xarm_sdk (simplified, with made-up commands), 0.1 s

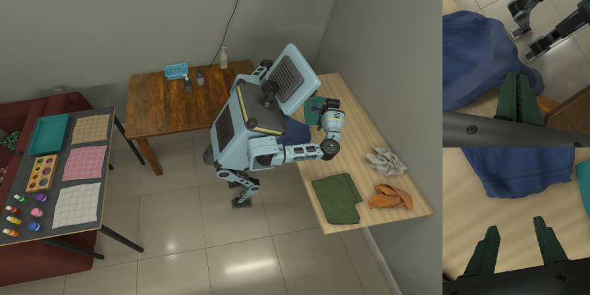R 510 9 965, -6 3 -100, 34 94 0, 43. L 328 169 962, -31 -35 -89, -75 66 0, 3. Base. Camera -225 -876 2207, 4 55 -83, 99 -14 -4
right.set_servo_cartesian([510.5, 8.6, 964.7, 179.8, -3.7, 159.9])
right.set_gripper_position(331)
left.set_servo_cartesian([328.4, 169.2, 961.6, -179.9, -27.7, -131.7])
left.set_gripper_position(22)
base.move(0.0, 0.0, 0.0)

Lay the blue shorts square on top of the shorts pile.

right.set_servo_cartesian([510.0, 11.4, 964.2, 179.8, -3.7, 159.9])
left.set_servo_cartesian([328.4, 169.2, 962.1, -179.9, -27.7, -131.8])
left.set_gripper_position(13)
base.move(0.0, -0.2, 0.0)
